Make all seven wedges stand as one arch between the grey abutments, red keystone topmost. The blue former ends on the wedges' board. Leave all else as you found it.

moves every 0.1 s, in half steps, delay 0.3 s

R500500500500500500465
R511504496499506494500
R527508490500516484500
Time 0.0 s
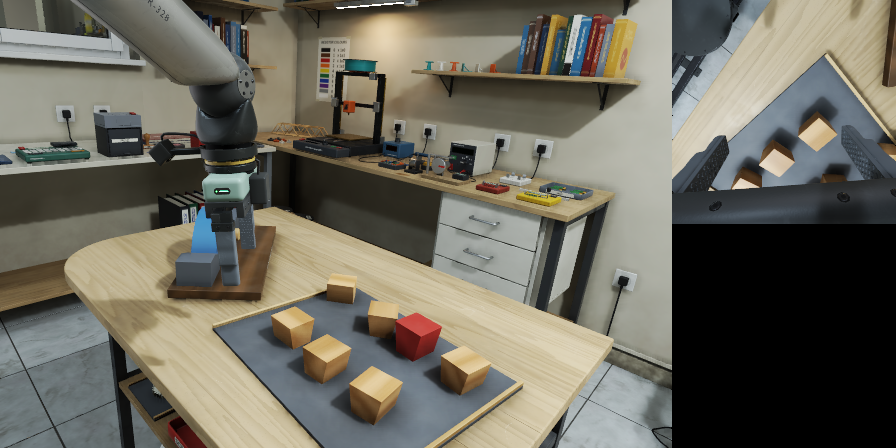C518 R471564389509600501498499600110e426466317

R543516481499524479500
R557524476497526479500
R568534470497528479500
R575540466496530481500
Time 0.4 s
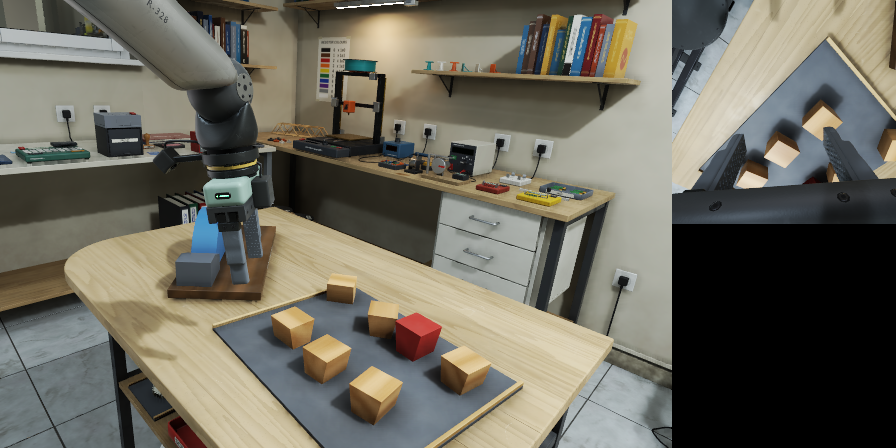C518 R475565388517599500507499600075e426466317

R582544463495532485500
R585548462493532486500
R581546461494532488500
R576542464494534488500
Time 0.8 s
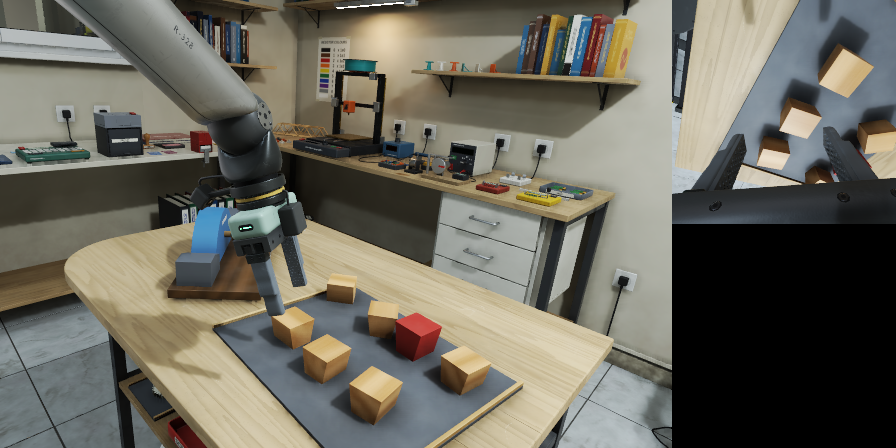C518 R491573381530595491529500596075e428468322

R565536468494532488500
R548528476494530488500
R528516484495520493500
R512506494497508497500
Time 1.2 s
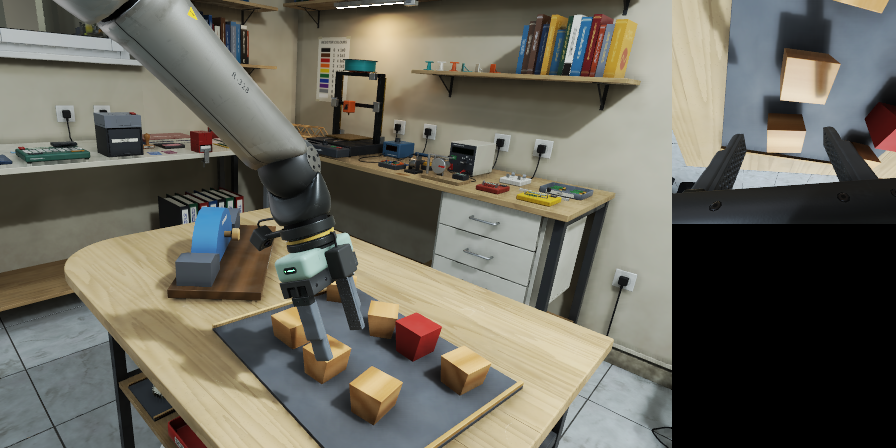C518 R508583373534591478553501585075e436474333

hold
hold
R508520494
R517538487
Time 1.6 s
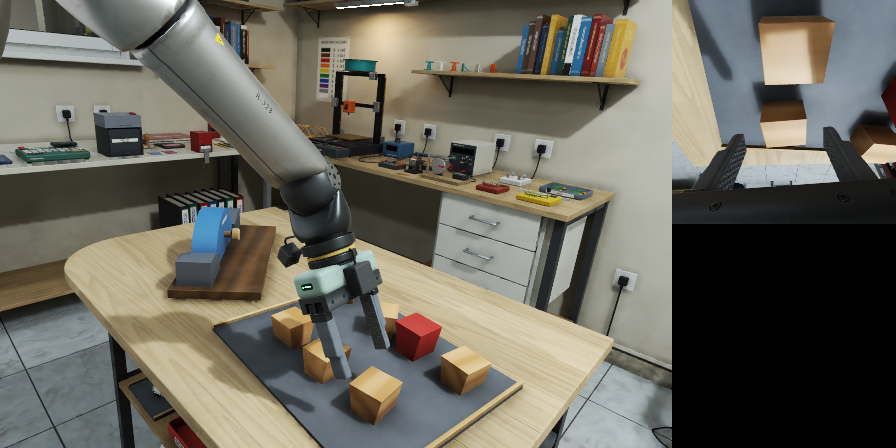C518 R514586370535589471563500578075e439478339

R520542486
R515538487500500500491
R512532491
R510524492
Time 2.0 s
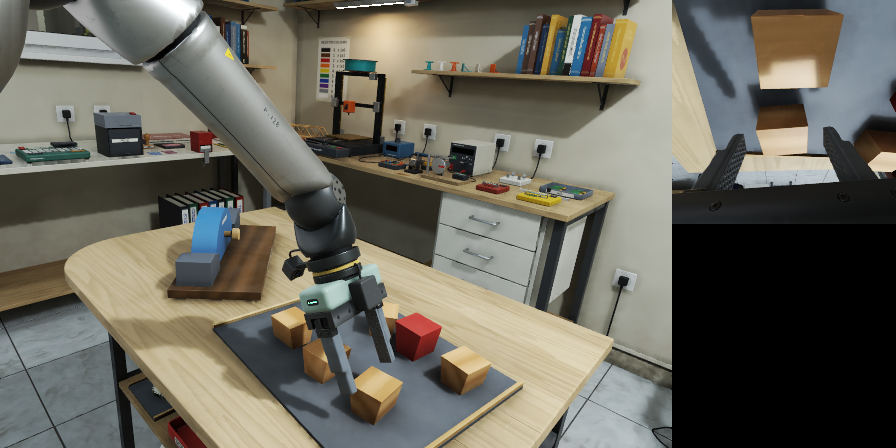C518 R516592368535589471563500578075e441480341

R505514495
R503508497
Re494502507
hold
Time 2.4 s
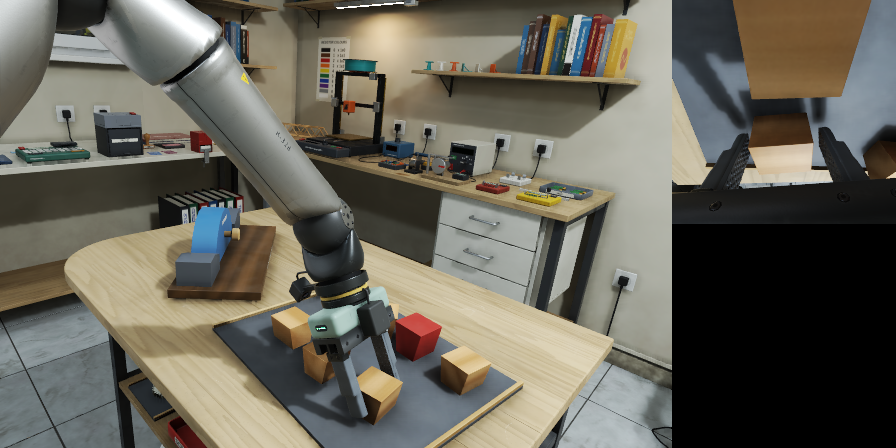C518 R519598366535589471563500578066e445483344

hold
R500500500500502500460
R500500500500502500460
R500500500500500500460
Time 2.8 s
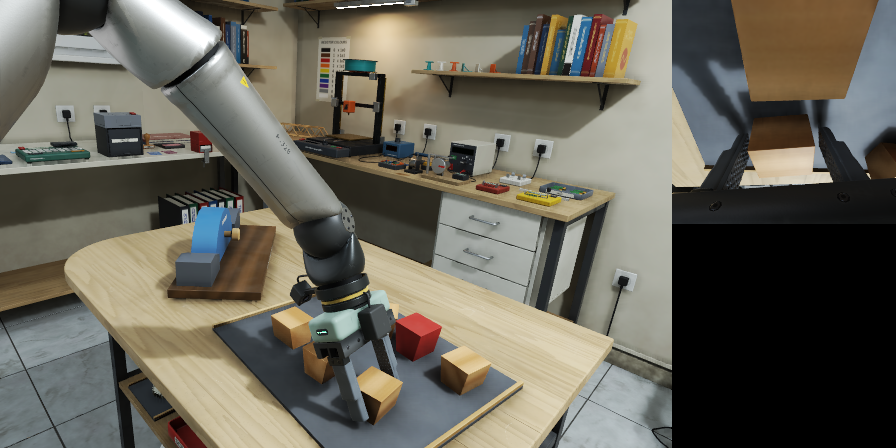C518 R519599366535589471563500578066e444484345

R500500500500500500490
R500500500500500500490
R500500500500500500490
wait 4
R500474502502500498500
R497446503503500497500
R489424512510504492500
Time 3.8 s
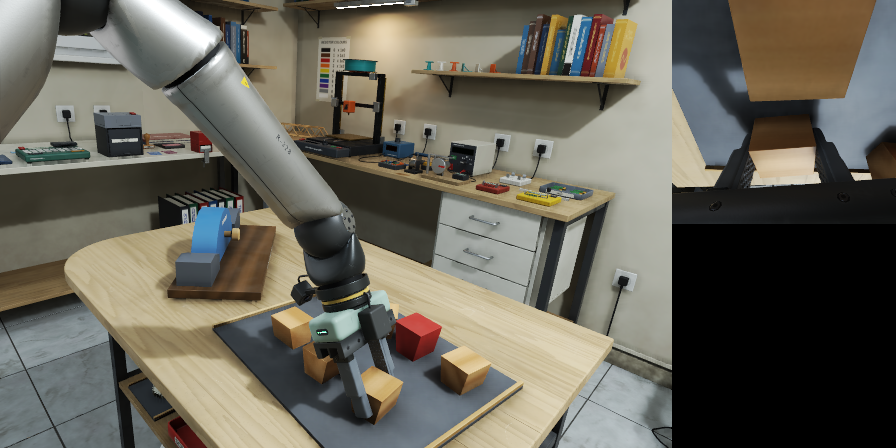C518 R519599366535589471563500577049e445484345

R480416526519510488500
R464418543527512488500
R450430558529512490500
R437446570530512493500
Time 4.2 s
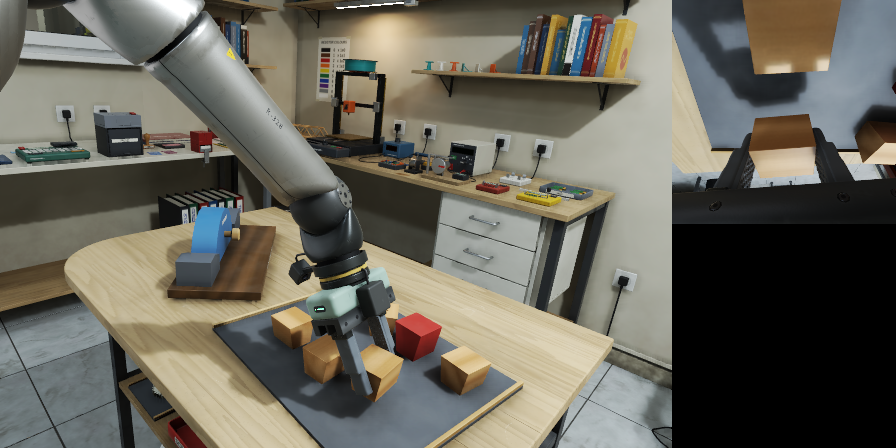C518 R518588367537589474564495577049e440479339

R431462579534512495500
R428474582535512498500
R426482584534512502500
R422488583534512506500
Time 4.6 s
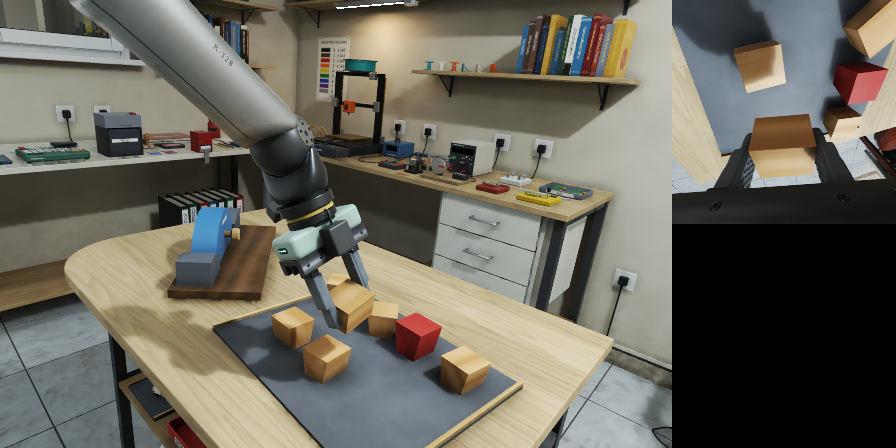C518 R507573379543590490570474567049e430471329

R422492583535512510500
R422498583534512512500
R422500583531510515500
R419504584531510519500
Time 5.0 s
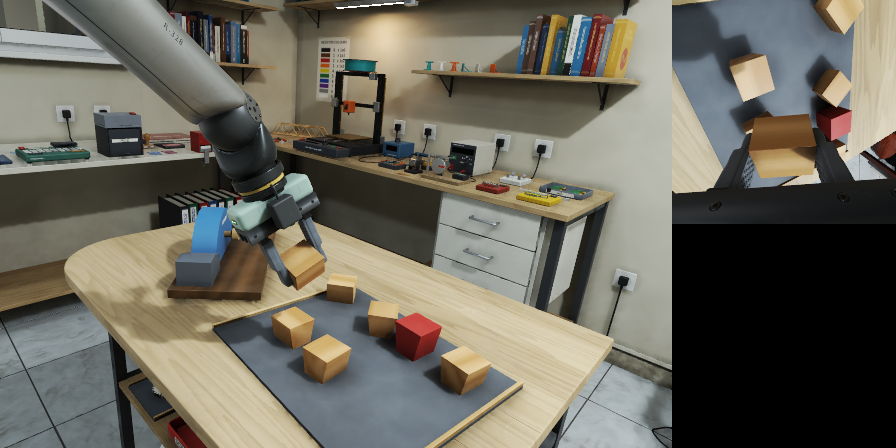C518 R490568398543590511576458550049e424469326

R422504583530510521500
R422506583527510525500
R420510580525510526500
R422512581522510528500
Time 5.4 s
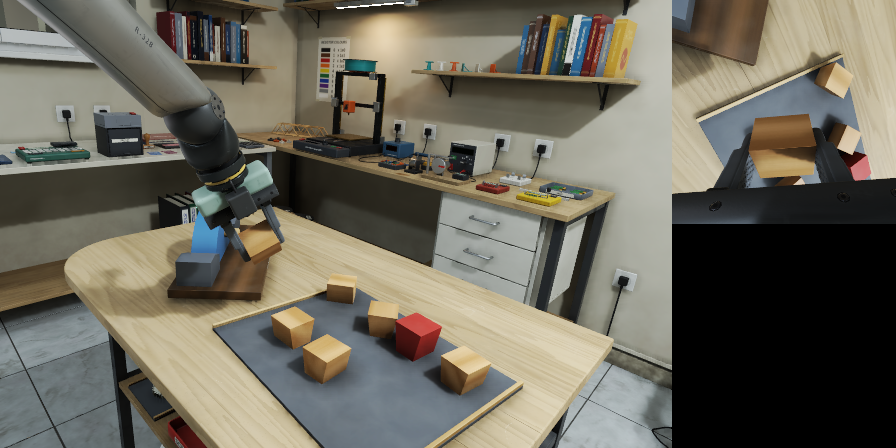C518 R472568416534589529585457532049e421469328

R423514579520510531500e502518537
R427516576517510533500e510522539
R431516570515510532500
R449518554511508531500
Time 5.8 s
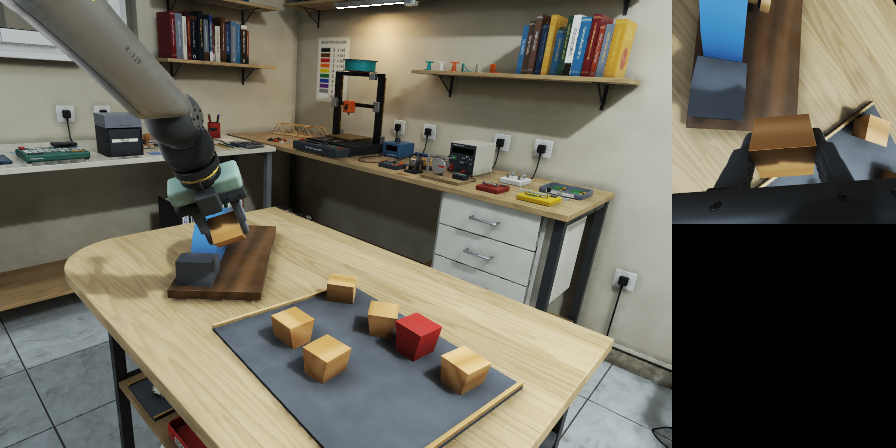C518 R454570435519588544594470517049e421472334

R464520539508506527500
R485514521505502515500
hold
R500498498500500502500
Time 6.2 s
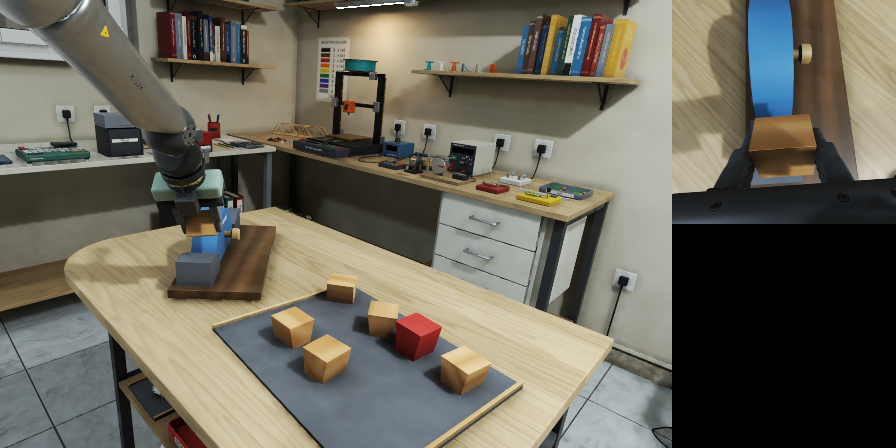C518 R439574450502585553599493508049e424477343

hold
R500500500
R502504502502500498500
R503514505510500500500
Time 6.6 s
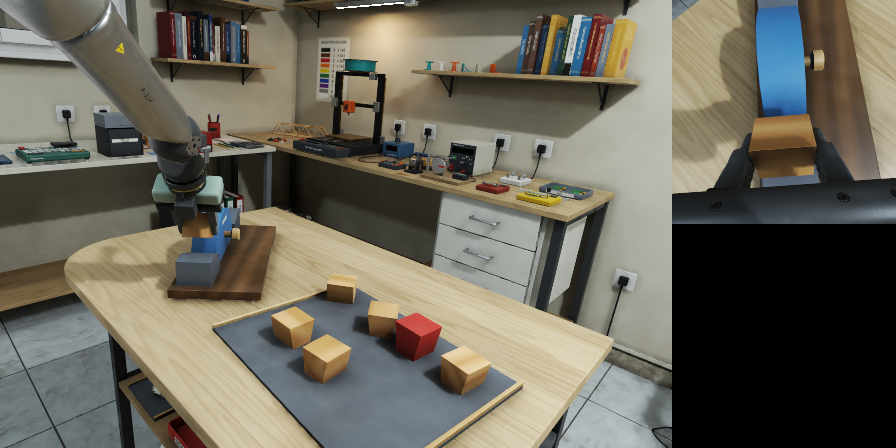C518 R437576452496584554600500506049e427479345

R504524509518500500500
R504524509
R500522508504500499500
R498522508
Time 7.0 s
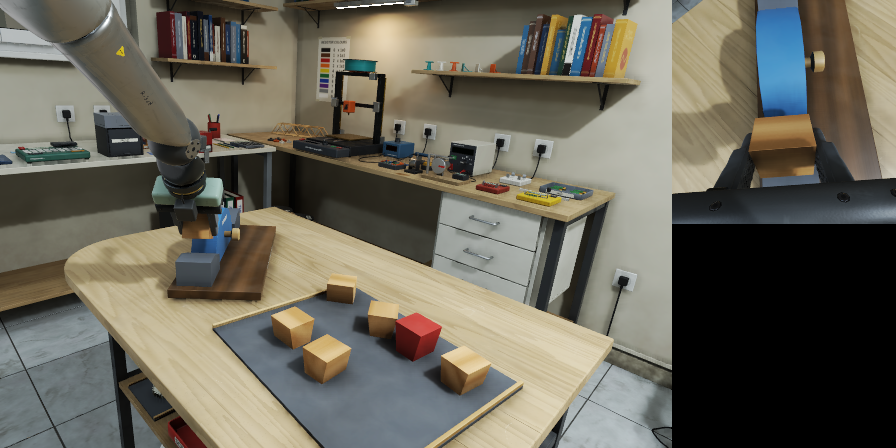C518 R437577453496582557600500506049e428479345

R501520506
R501512504
R501508504
hold
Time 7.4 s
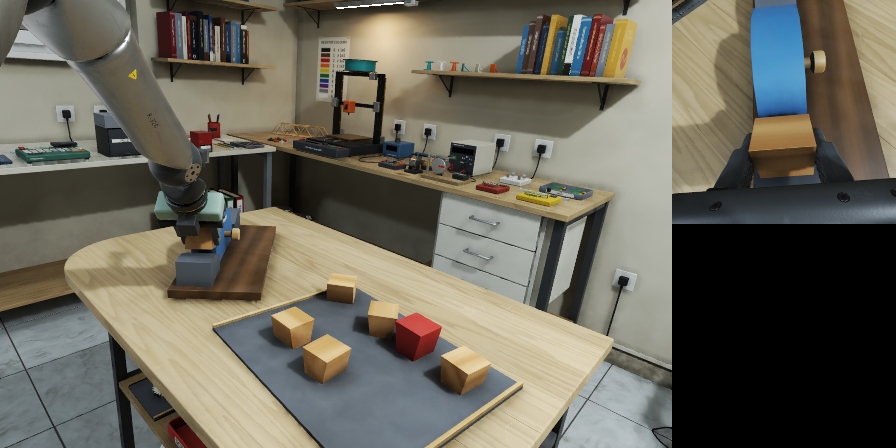C518 R438582455497579562600499506049e432481347

R500502500500500500526
hold
R500500500
hold
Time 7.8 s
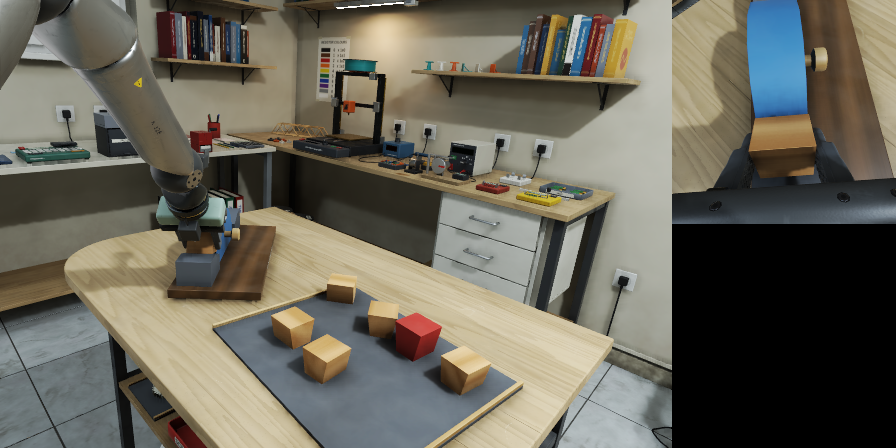C518 R438584456497579562600499506049e433483349

hold
hold
R502478492500502502500
R504454480501504504500
R511440470502512511500
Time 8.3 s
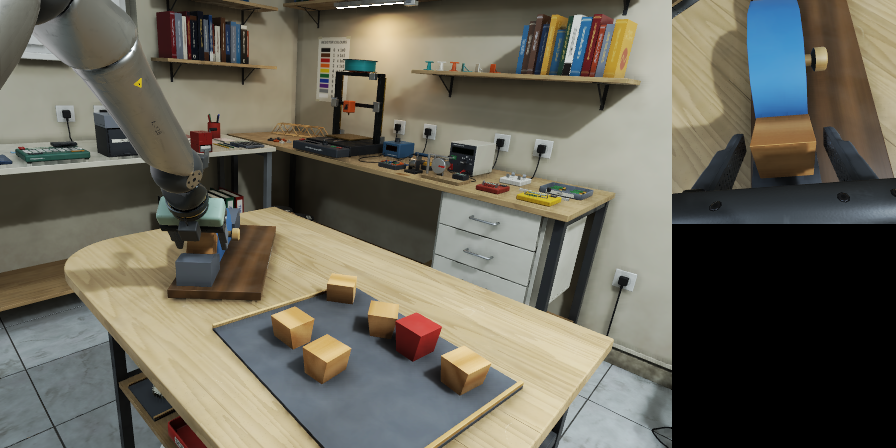C518 R438585456497579562600499506075e433483349

R521438464499518520500
R532444458500522527500
R543456456500524527500
R547470455498524526500
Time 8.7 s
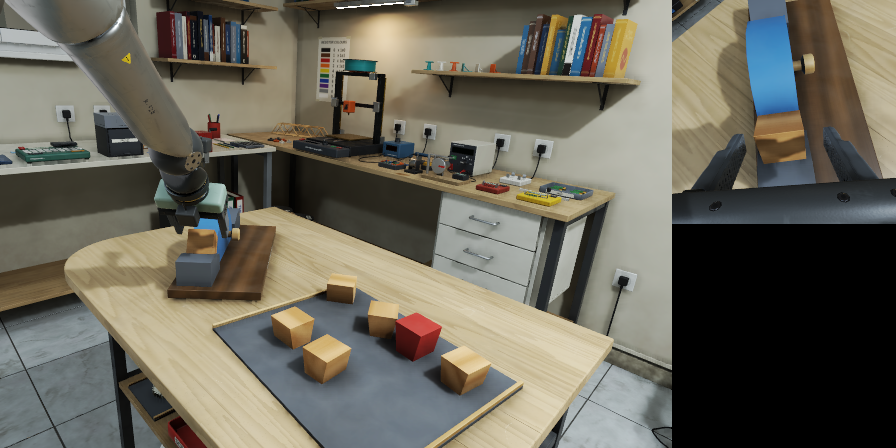C518 R440574451496578562600506499075e432478342

R551478454498524526500
R557484456498524528500
R557490456496524528500
R559494456496524526500e507494477
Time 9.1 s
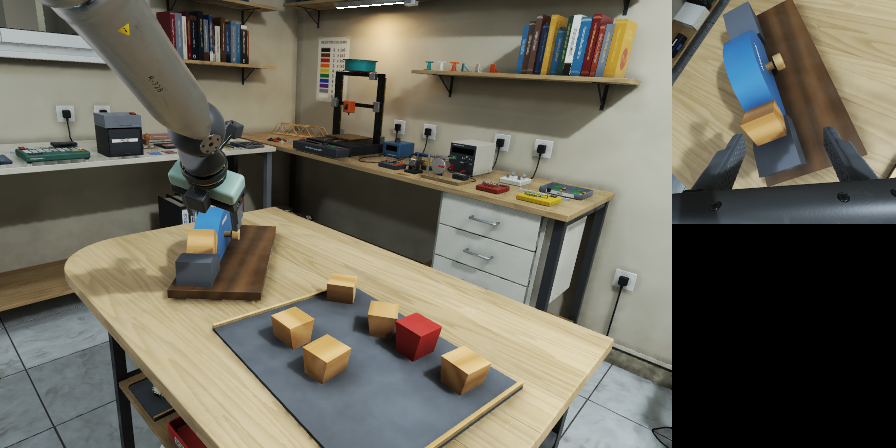C518 R449565441492577563595526481075e436473330

R560496454496524526500
R559500456496524528500
R561504456494524527500
R559506458494524527500
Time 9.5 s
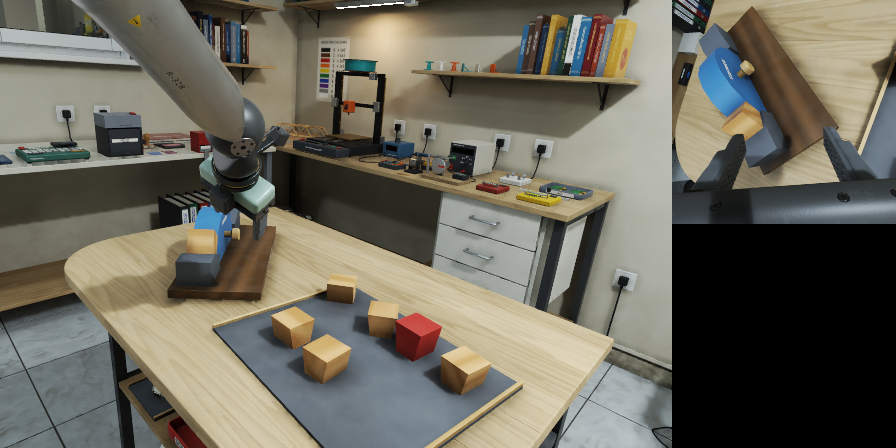C518 R462563431488576563582544463075e439471323

R561506458494524527500
R561508458494524525500
R563508459494524525500
R561508458494524527500
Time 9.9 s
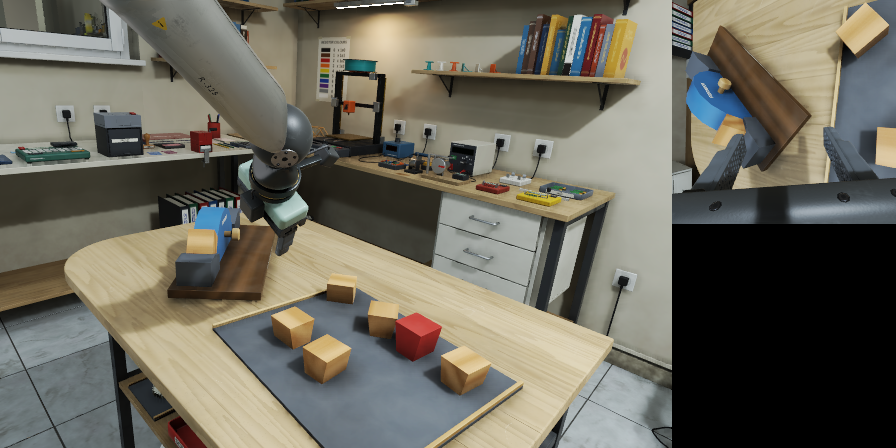C518 R476564421483576563562557447075e443471320

R561512458494524527500
R560512460494524527500
R560514460494524527500
R560514460494524527500
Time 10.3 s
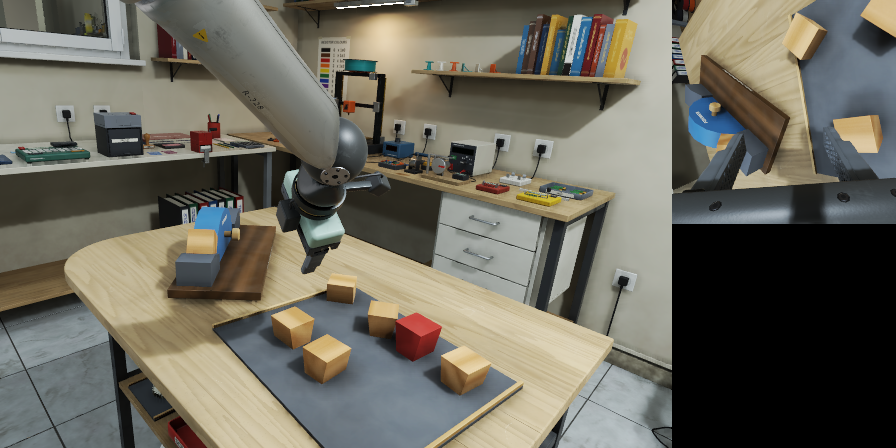C518 R490566412480575563538565434075e449473319

R560514460494522527500
R562514463496522528500
R560516462496522528500
R560516462494522527500
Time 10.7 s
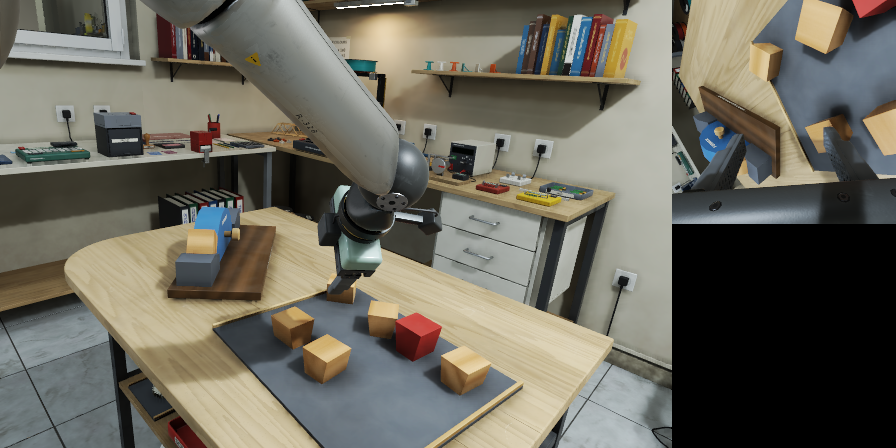C518 R503568403475573563511567426075e456476318

R557516464494522527500
R559518464495522530500
R559518464495520530500
R559520464495520530500
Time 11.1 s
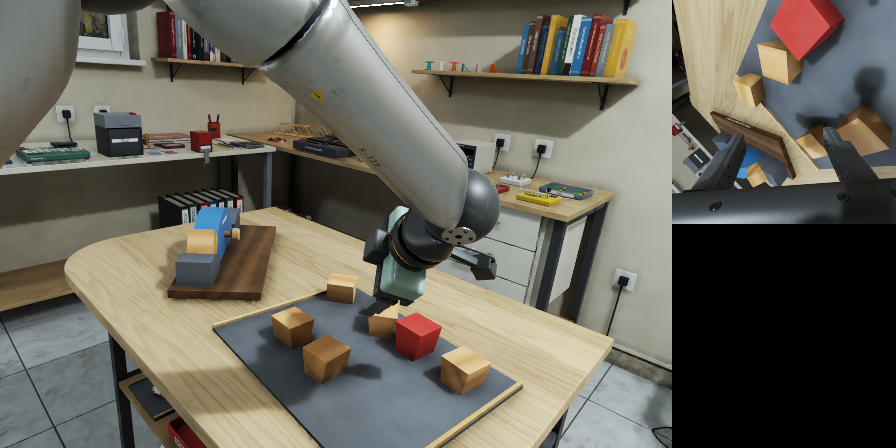C518 R517572394471570565483563424075e466482318

R555520465495520530500
R557520468495518530500
R557520468495518532500
R555522467495518532500
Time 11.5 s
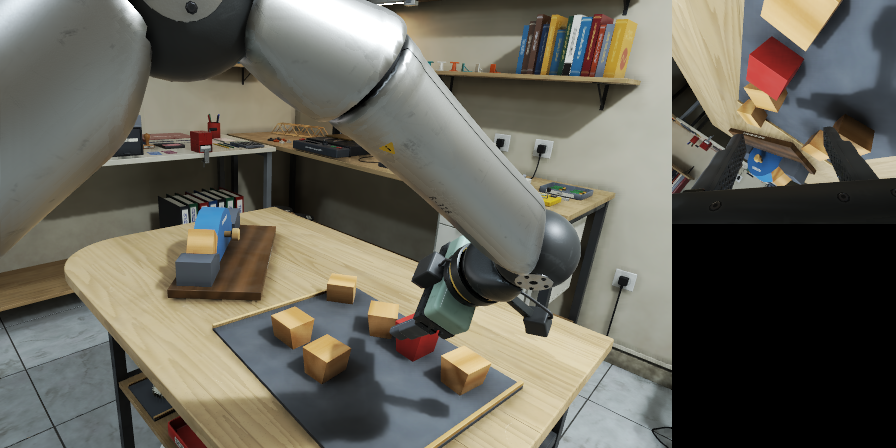C518 R529576387466566567460554426075e477490317

R554522469495516532500
R554524471495516532500
R551526473495516532500
R544524477494514534500
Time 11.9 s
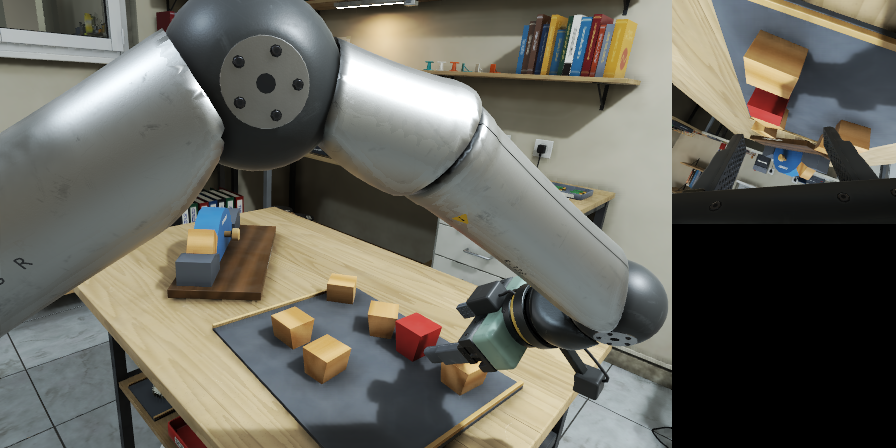C518 R543581379459559570437536432075e488502316

R538524484494514534500
R526526496495512532500
R514526503496510528500
R505516505498506516500
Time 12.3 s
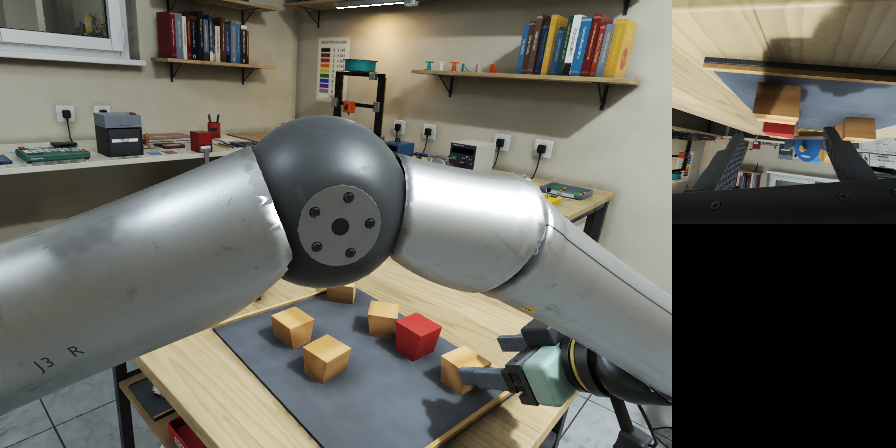C518 R554586373453552572422515439075e498519313

hold
R500500502
hold
hold
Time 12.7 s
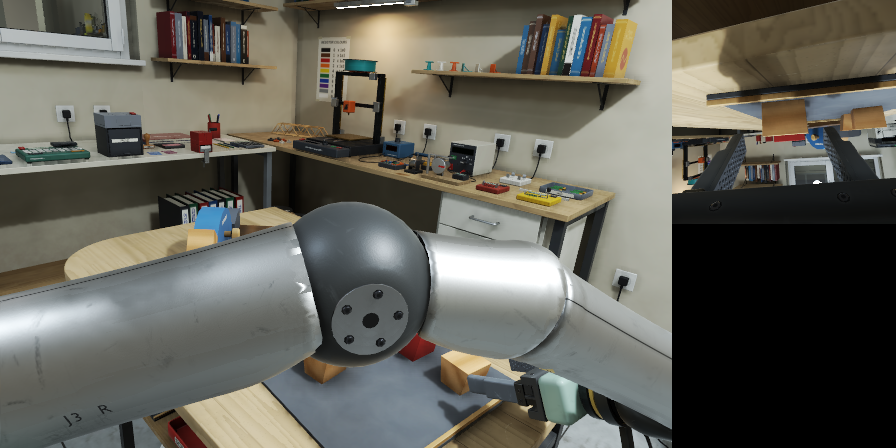C518 R556590373449545573418500443075e503531313

hold
R488512516
R474522531
R471524537500498500500
R476522532500498500491
R482518527
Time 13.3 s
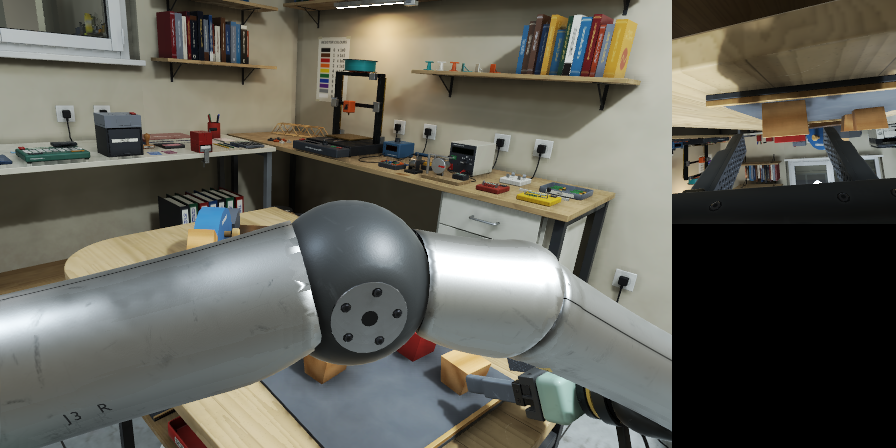C518 R555592375450545574418500443075e503531314

R485512519
R491506512
R494504507
hold
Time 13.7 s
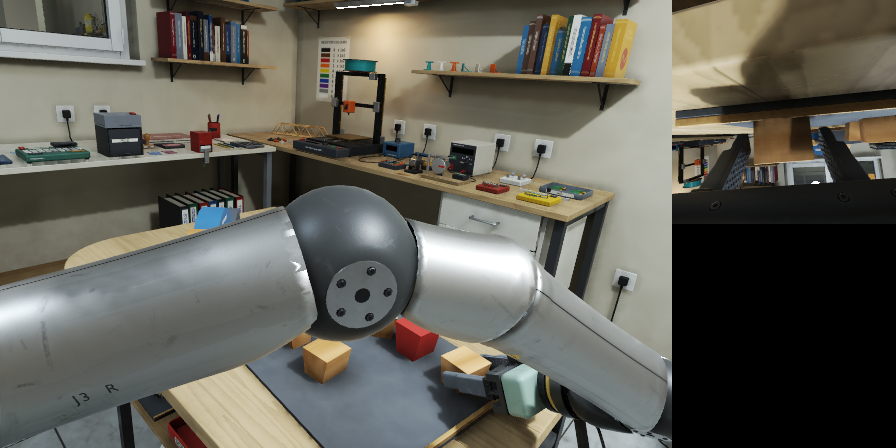C518 R550596382449545573418500443066e502529317

hold
R500500500500500500460
R500500500500500500460
R500500500500500500460
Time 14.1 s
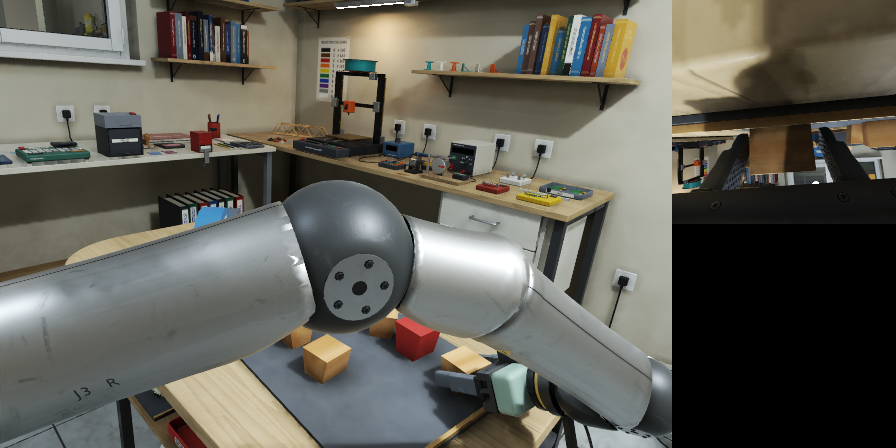C518 R548597384449545573418500443066e501529318

R502500500500500500490
R502500502500500500490
R500500500500500500490
hold
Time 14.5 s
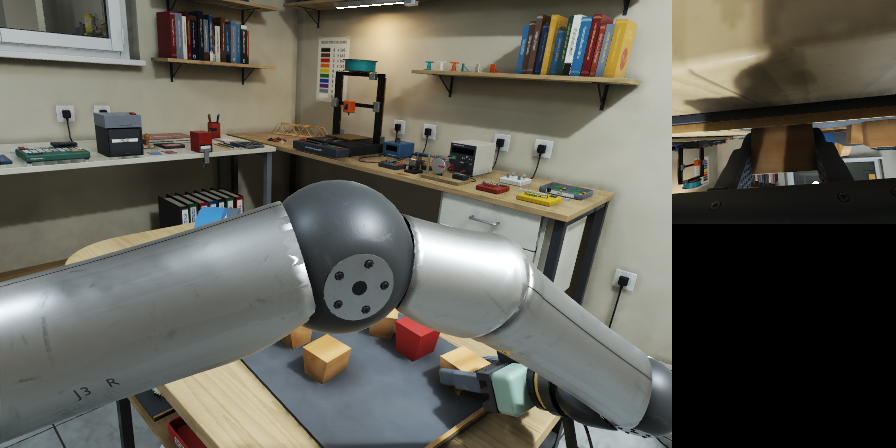C518 R548597384449545573418500443049e501529318

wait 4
R500478502498500500500
R498452502497502497500
R497436505488506491500
R494434509476508486500
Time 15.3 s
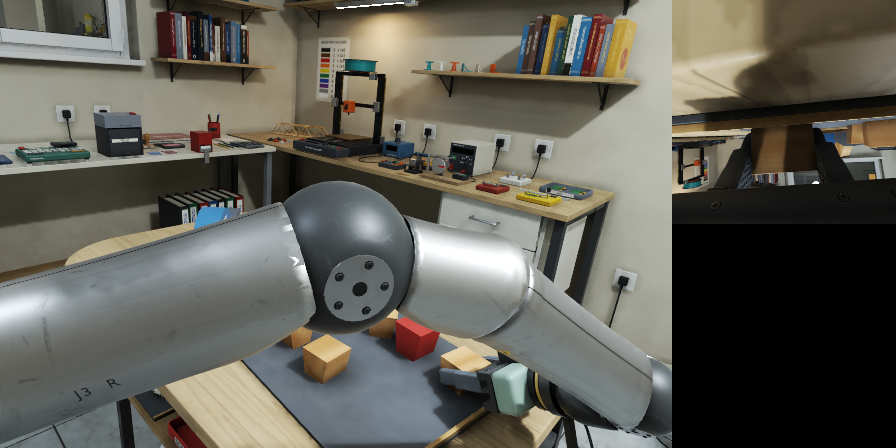C518 R548597384449545573418500443049e501529318

R485432519471510485500
R476432532471512485500
R465438545471512485500e424422544
R454448557473514486500
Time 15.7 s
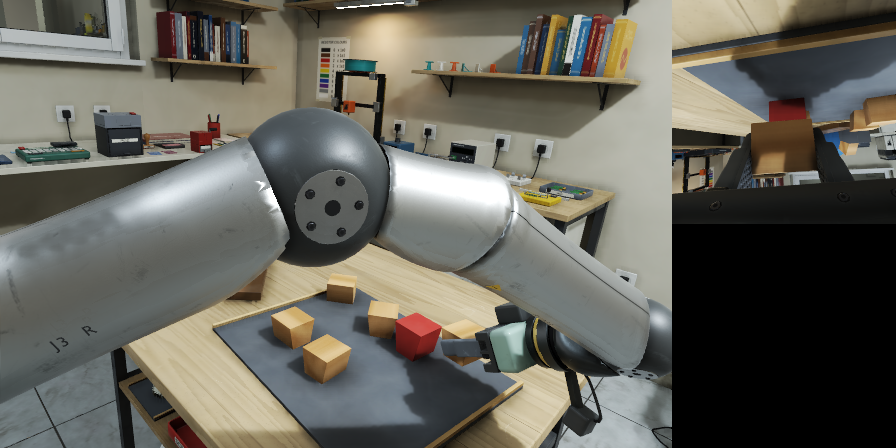C518 R548585385455555570416500446049e495516320

R448458568474514488500
R445466572477514491500
R442476575481514494500
R440482575481516494500
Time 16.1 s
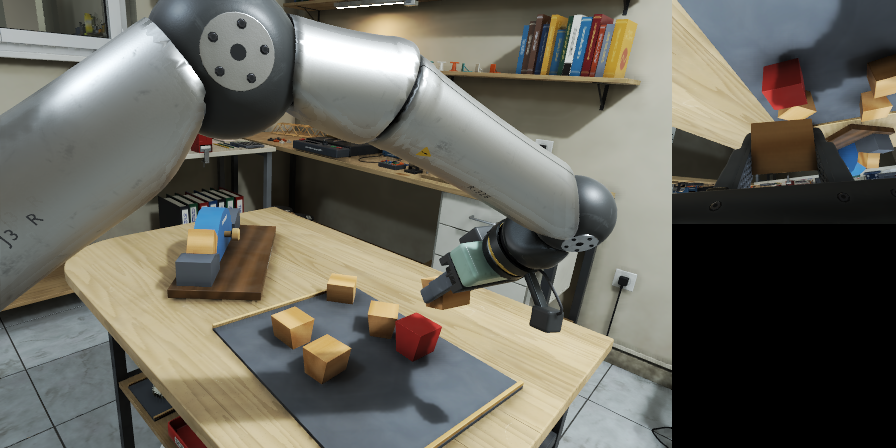C518 R540571395469574559411498455049e479498329

R440486577481516494500
R437488578483514494500
R438492576483514494500
R438496574481516494500
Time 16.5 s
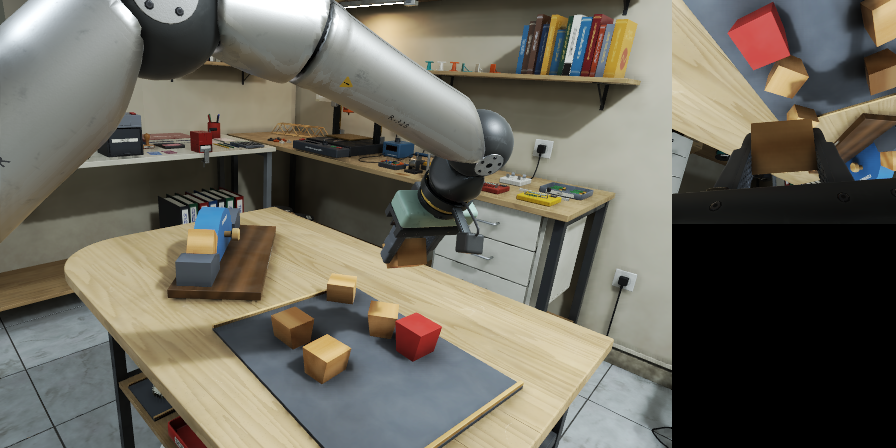C518 R529566409478584551407497464049e464490338

R438500574477516493500
R438500574475514492500
R442500565471514493500
R453500555468514495500
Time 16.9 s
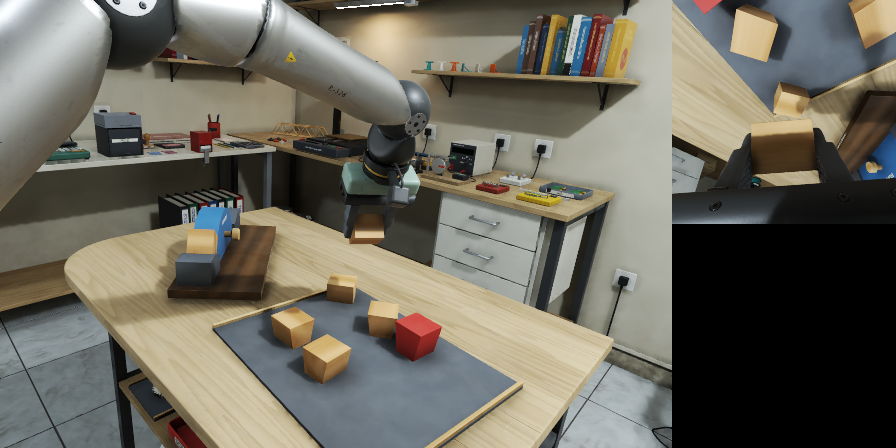C518 R513564428489592539403498478049e453490348

R464504543470512495500
R471506528474510496500
R483502513484506498500
hold
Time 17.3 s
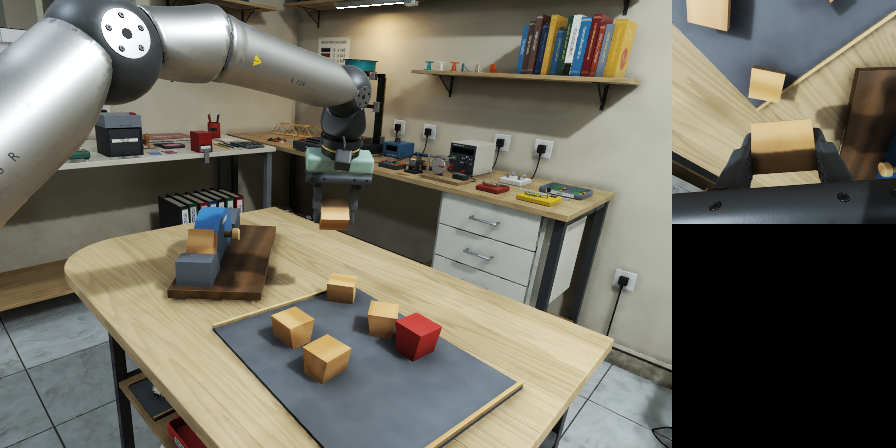C518 R501563443498598518401499489049e445500362

hold
hold
hold
B500506500
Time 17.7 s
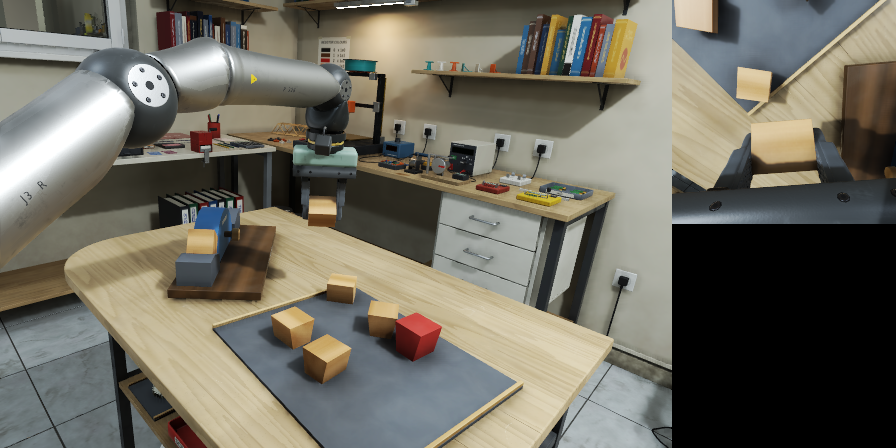C518 R496564447500600505400500494049e445510369

B500515500
B500526500
B500536500
B500545500
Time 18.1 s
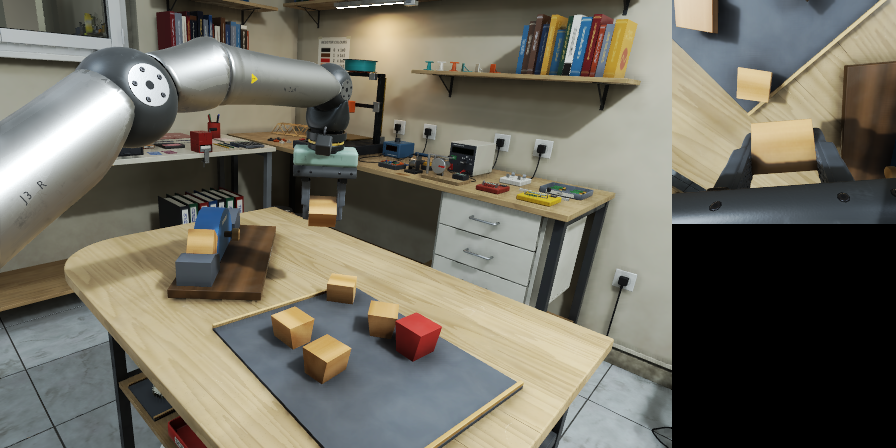C518 R496564447500600506400500494049e445510370

B500552500
B500557500
B500561500
B500564501
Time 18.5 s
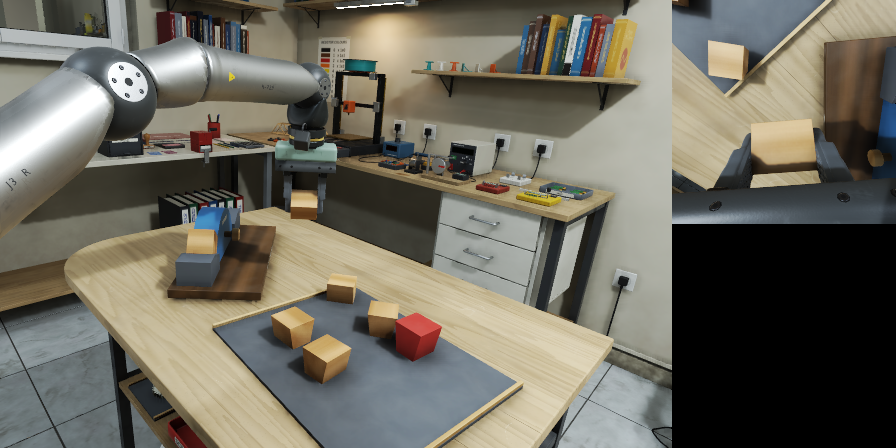C518 R485564458500600506400500494049e434510380

B500565501
B500564500
B500560500
B500555500
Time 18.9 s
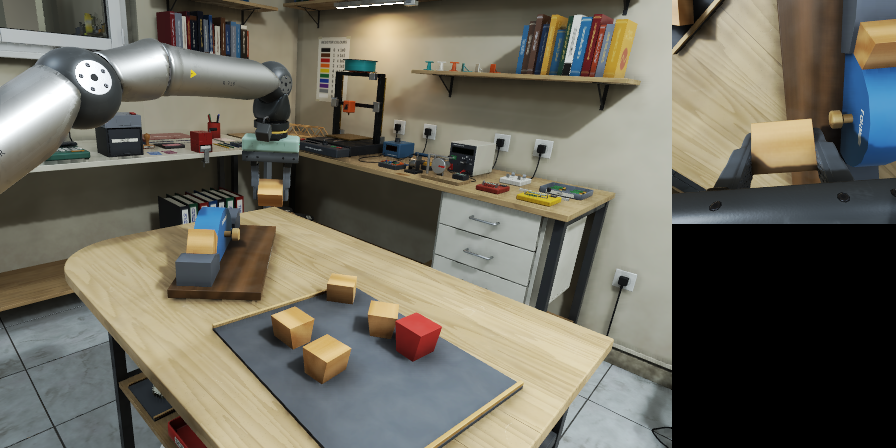C518 R466564477500600506400500494049e415510400

B500549500
B500541500
B500532500
R502500498 B500523500
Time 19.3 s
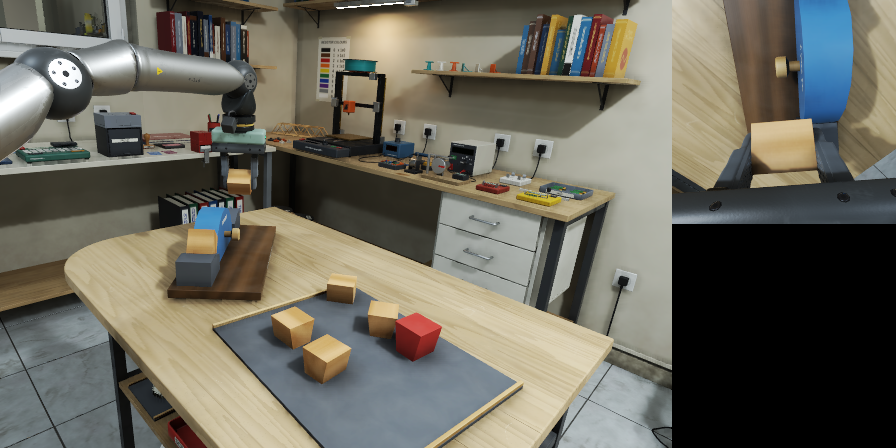C518 R446564497500600505400500494049e395510419

B500513500
hold
hold
hold
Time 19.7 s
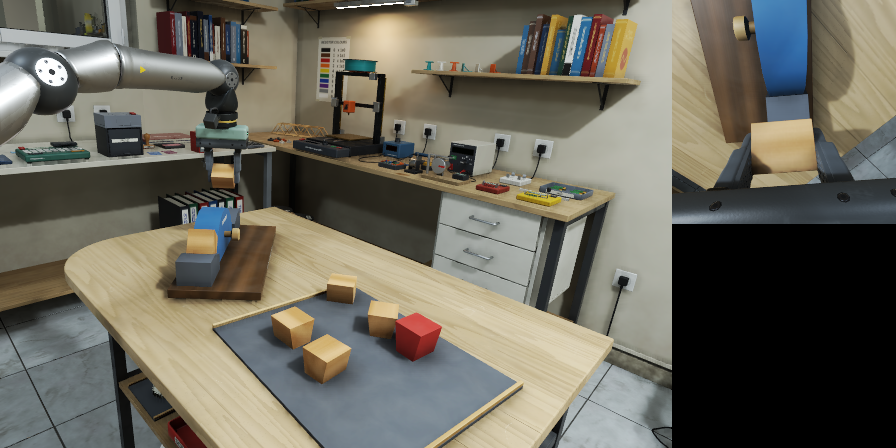C518 R436564508500600505400500494049e385510430

hold
hold
R498526498
R497556495
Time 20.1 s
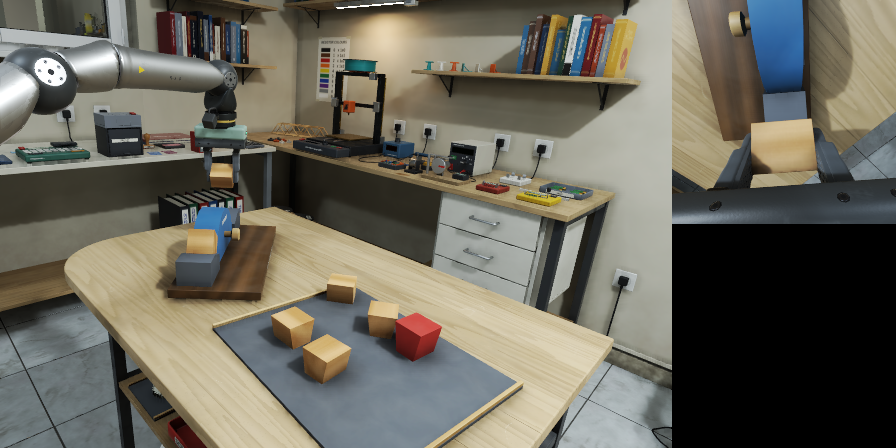C518 R435564508500600506400500494049e384510430

R498570498
R500568498
R499552496
R500532492
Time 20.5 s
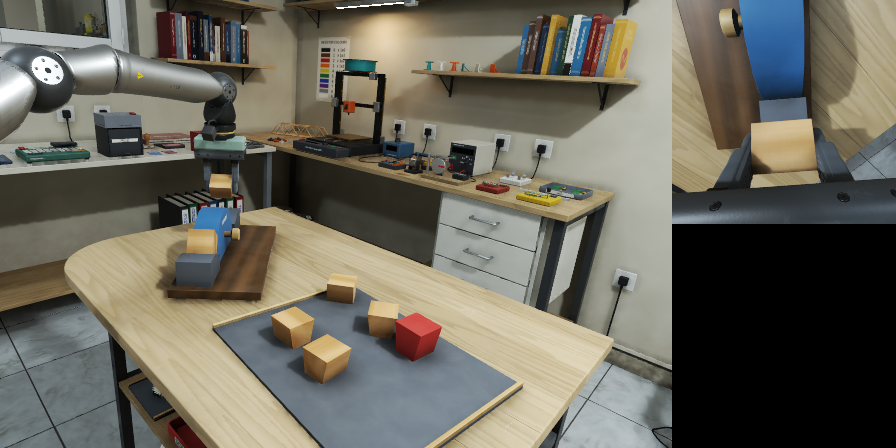C518 R435572508500600505400500494049e383509431

R500520492
R499518494
R499514496
R500508498
